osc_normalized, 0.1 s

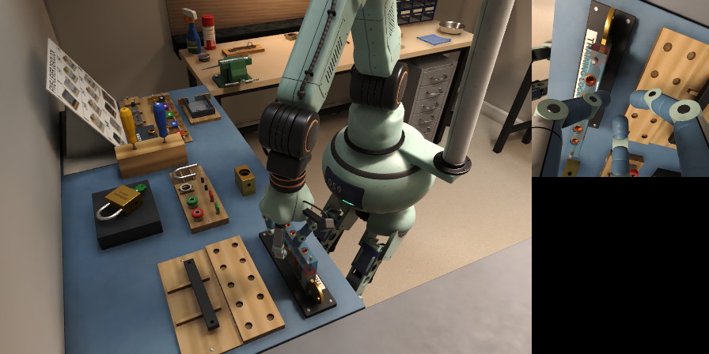R 424 170 129, 0 0 -100, 90 -44 0, 23, tips 0 -20 147, 17 10 147, -17 10 147. Base. Camera 757 540 684, -48 -62 -62, -79 62 -1

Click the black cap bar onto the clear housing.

[0.126, -0.065, -0.001, 0.000, 0.005, 0.043, 0.37, 0.000, 0.000, 0.000, 0.000, 0.000, 0.000, 0.000, 0.000, 0.000, 0.000, 0.000, 0.000]
